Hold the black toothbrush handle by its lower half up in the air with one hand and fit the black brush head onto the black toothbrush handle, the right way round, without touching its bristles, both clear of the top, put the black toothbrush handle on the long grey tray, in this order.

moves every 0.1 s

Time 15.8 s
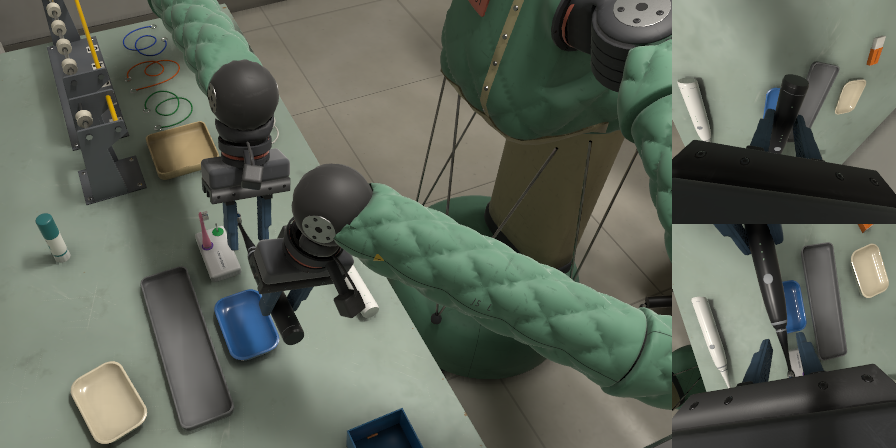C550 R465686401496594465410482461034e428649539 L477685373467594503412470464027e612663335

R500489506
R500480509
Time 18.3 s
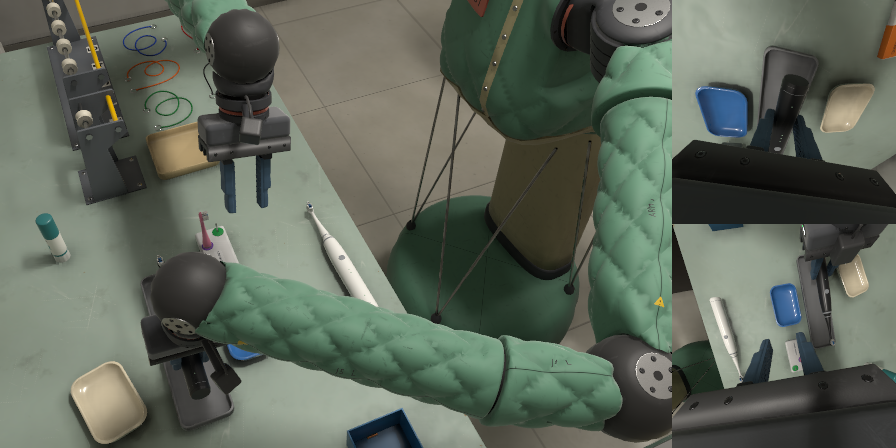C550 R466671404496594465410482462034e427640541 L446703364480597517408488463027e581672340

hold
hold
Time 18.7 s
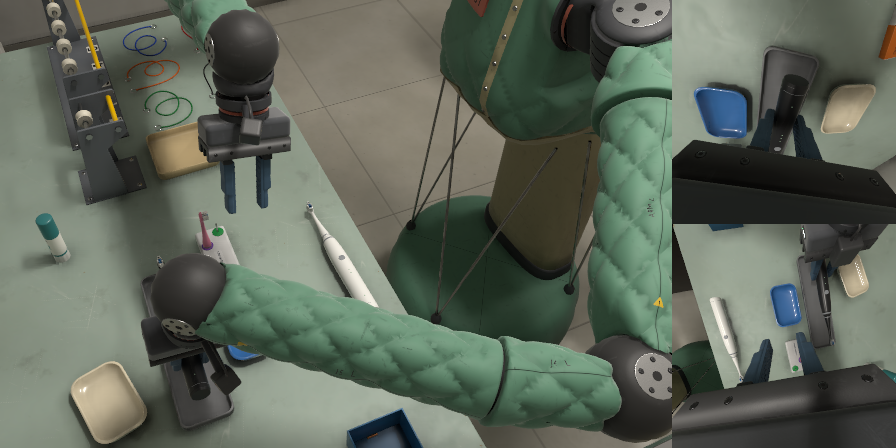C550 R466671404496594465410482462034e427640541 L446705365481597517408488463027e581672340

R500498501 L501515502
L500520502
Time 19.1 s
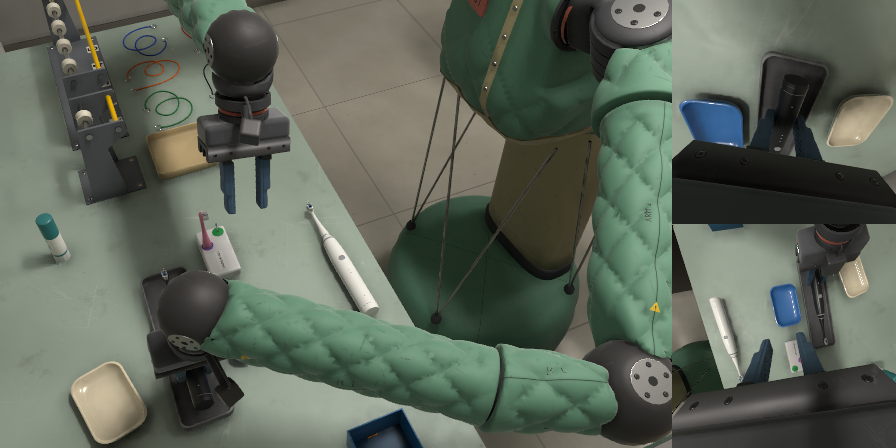C550 R466671404496594465410482462034e427640541 L446713365481597517408488463027e581676341

L501506501
L501503501
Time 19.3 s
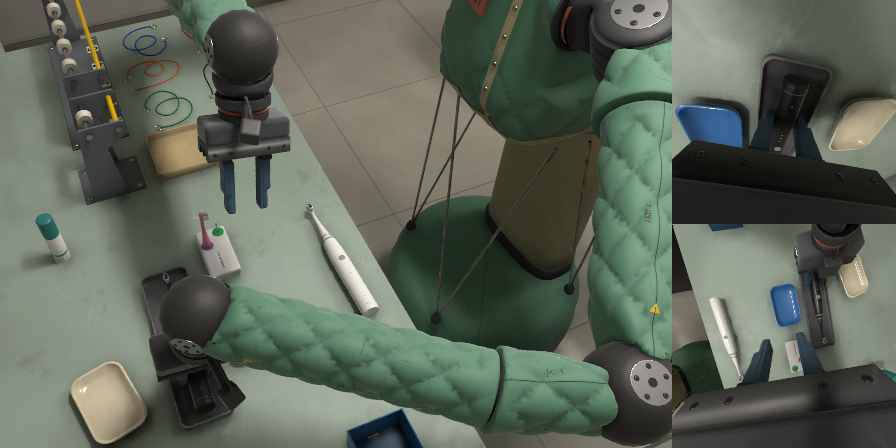C550 R466671404496594465410482462034e427640541 L446714365480597517408488463027e582677341

hold
hold
L500498501
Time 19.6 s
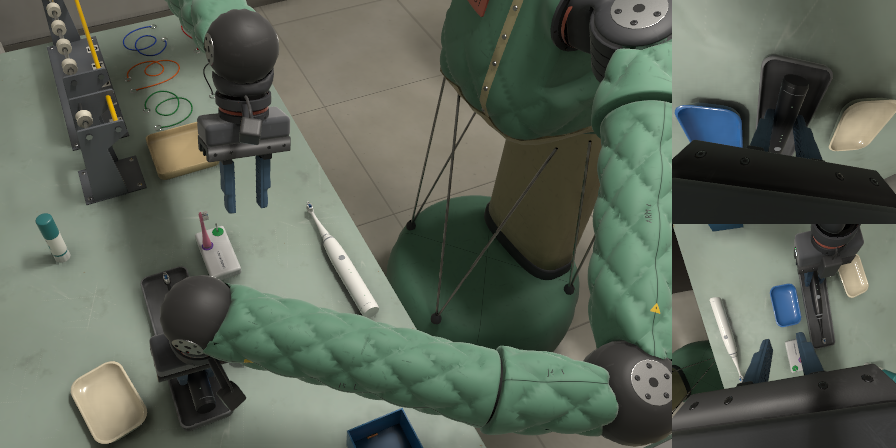C550 R466671404496594465410482462034e427640541 L446714365480597517408488463027e582677341

hold
hold
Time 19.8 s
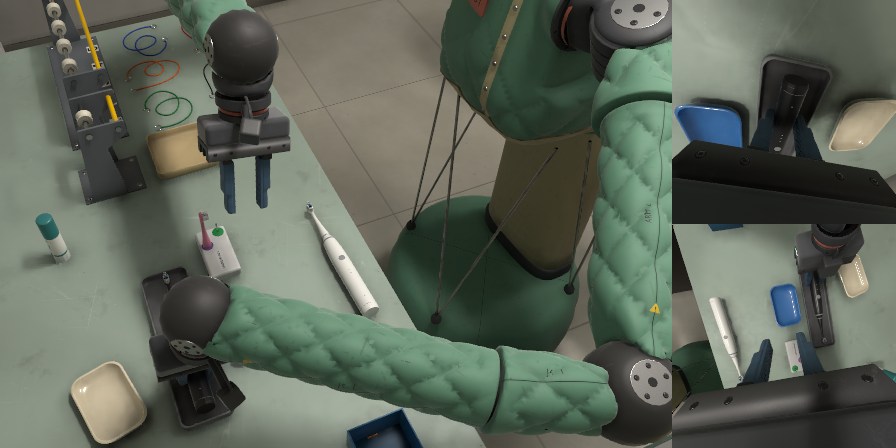C550 R466671404496594465410482462034e427640541 L446714365480597517408488463027e582677341

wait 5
L501498501500500500511
hold
hold
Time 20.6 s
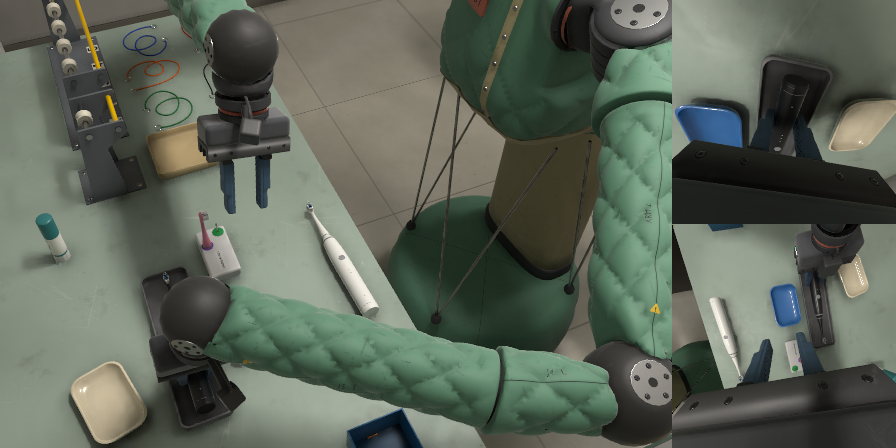C550 R466671404496594465410482462034e427640541 L446714365480597517408488463030e582677341

hold
hold
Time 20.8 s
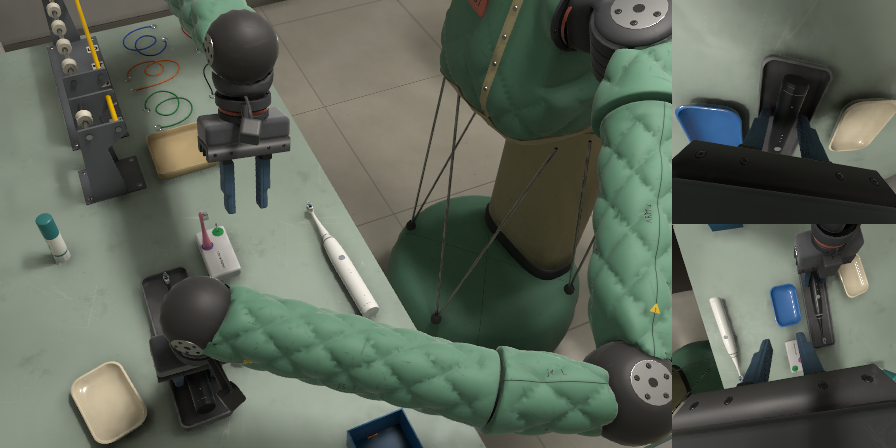C550 R466671404496594465410482462034e427640541 L446714365480597517408488463038e582677341

L500495501
L501490501
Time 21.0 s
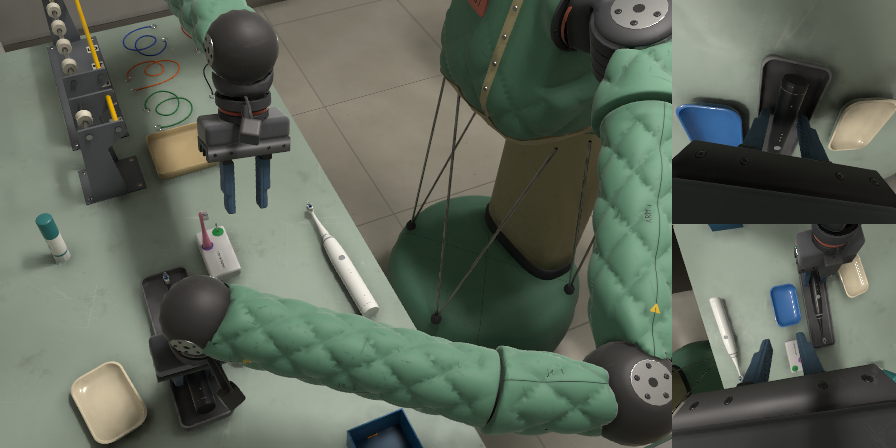C550 R466671404496594465410482462034e427640541 L446714365481597517408488463038e582677341

L502482500
L503474499
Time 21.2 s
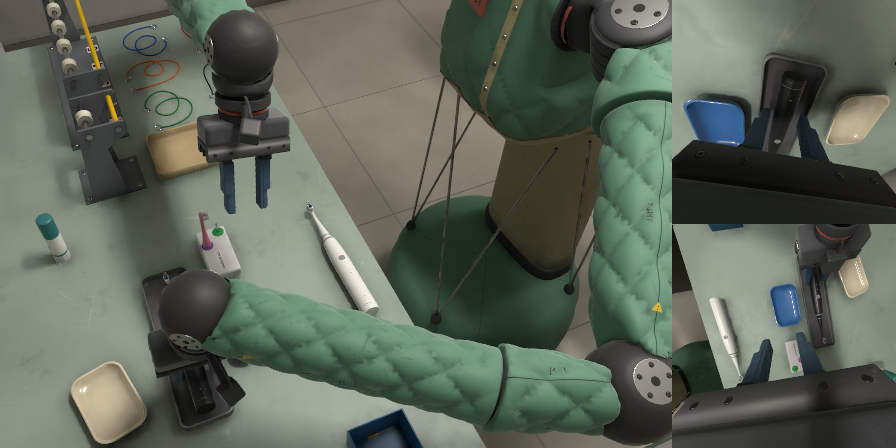C550 R466671404496594465410482462034e427640541 L447709364480597517408488463038e582675340

L504466499
L504462499
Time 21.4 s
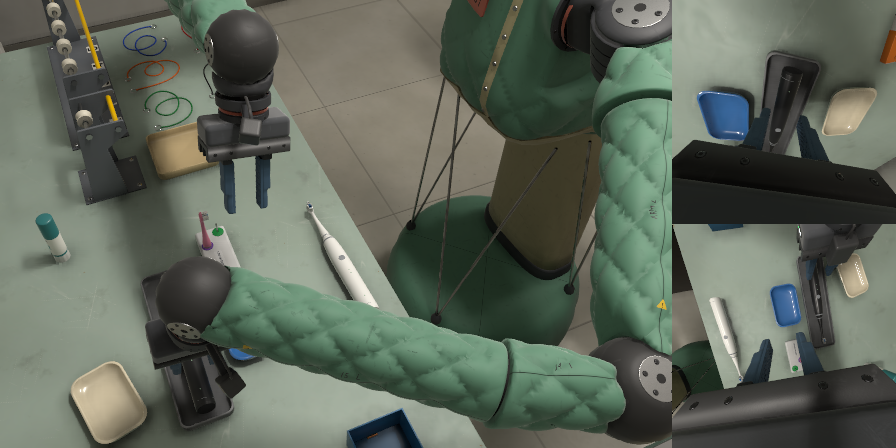C550 R466671404496594465410482462034e427640541 L448702364480597517408488463038e582673340

L504459498
L504463498
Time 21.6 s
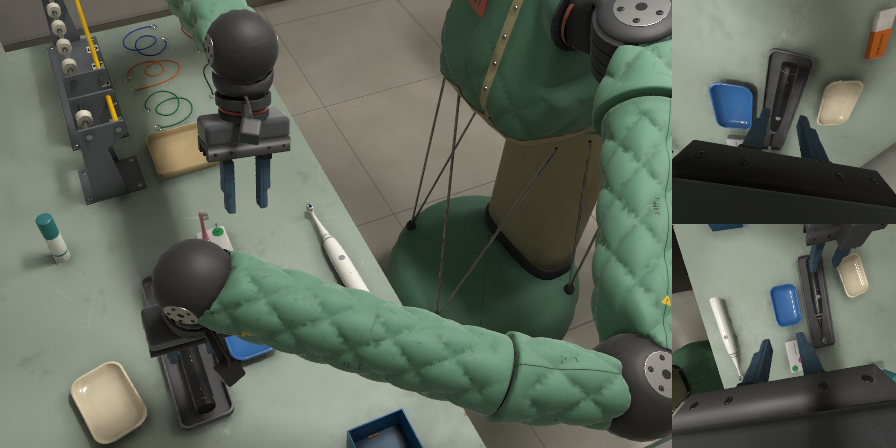C550 R466671404496594465410482462034e427640541 L448696363480597517408488463038e582670339

L503470499e492490500
L502480500e493491500
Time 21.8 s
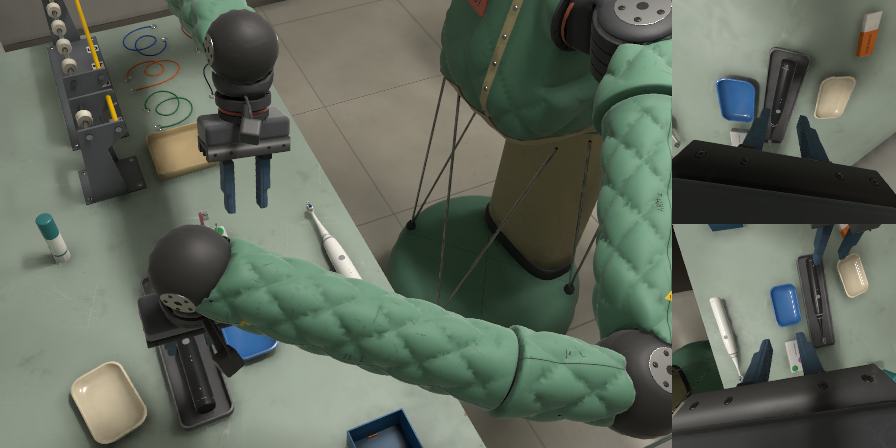C550 R466671404496594465410482462034e427640541 L449689363480597517408488463038e581668339

L501490500e494498501
hold
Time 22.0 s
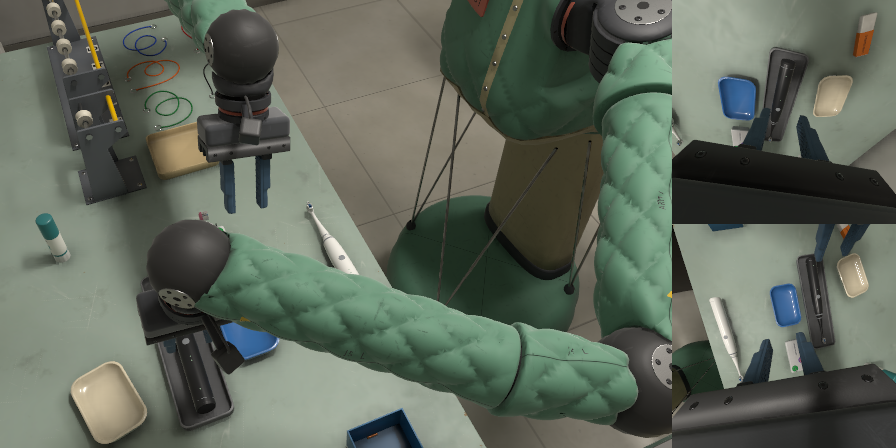C550 R466671404496594465410482462034e427640541 L449687362480597517408488463038e581666339

hold
hold
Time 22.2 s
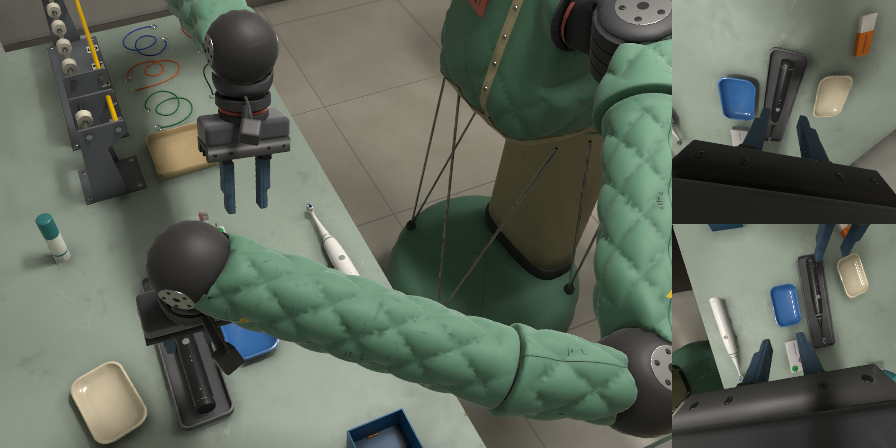C550 R466671404496594465410482462034e427640541 L449687362480597517408488463038e581666339

hold
hold
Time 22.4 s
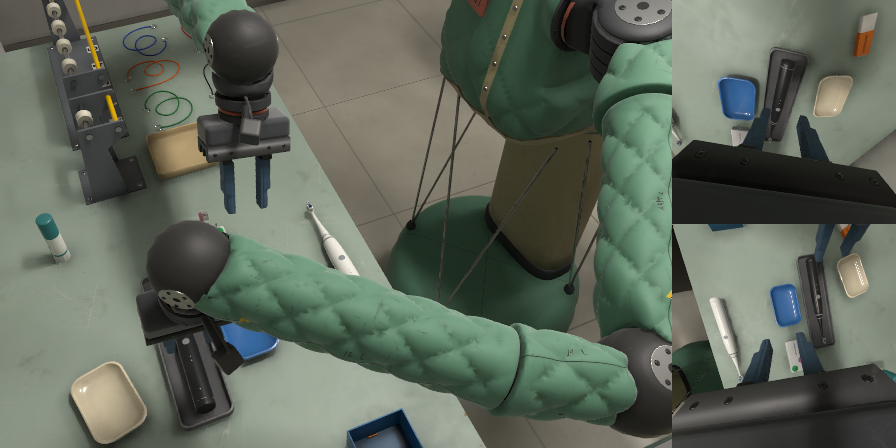C550 R466671404496594465410482462034e427640541 L449687362480597517408488463038e581666339

hold
hold
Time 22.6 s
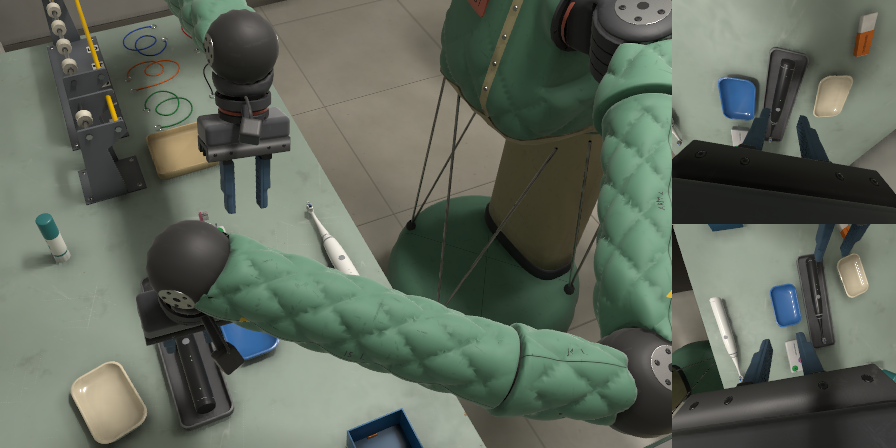C550 R466671404496594465410482462034e427640541 L449687362480597517408488463038e581666339

hold
hold
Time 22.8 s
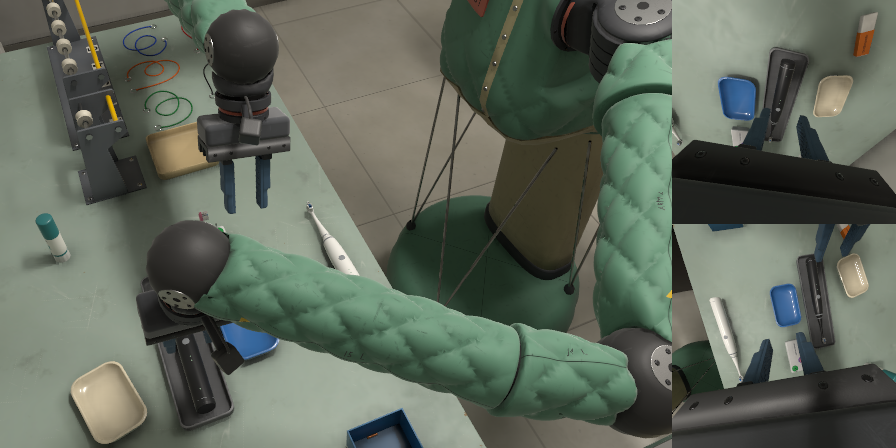C550 R466671404496594465410482462034e427640541 L449687362480597517408488463038e581666339

done
